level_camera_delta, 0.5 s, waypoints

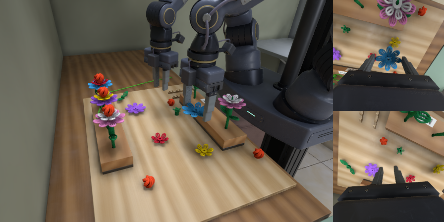R -14 302 661, 0 100 0, 75 0 -66, 30. L 85 277 465, 0 100 0, 49 0 -87, 77. Base. Camera 432, 1 53 85, 100 -2 0

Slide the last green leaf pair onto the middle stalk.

R346562605500451500500 L567438681501437500499 B500500500
